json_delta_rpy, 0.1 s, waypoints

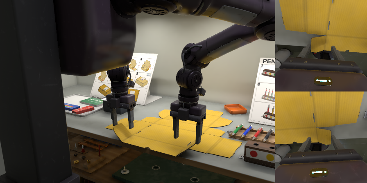R 380 -140 860, 0 4 -100, 0 -100 -4, 71. L 378 138 859, 0 -4 -100, 0 -100 4, 71. Base. Camera -454 -544 1264, 79 57 -25, 58 -82 -5

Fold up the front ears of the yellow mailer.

{"right": {"position": {"x": 0.4, "y": -15.9, "z": -7.6}, "rotation": {"roll": 1.6, "pitch": 0.4, "yaw": -0.3}, "grip": 0.64}, "left": {"position": {"x": 0.9, "y": 15.5, "z": -7.0}, "rotation": {"roll": -1.3, "pitch": -0.2, "yaw": 0.1}, "grip": 0.64}, "base": {"forward": 0.1, "left": 0.2, "turn_left": 0.0}}
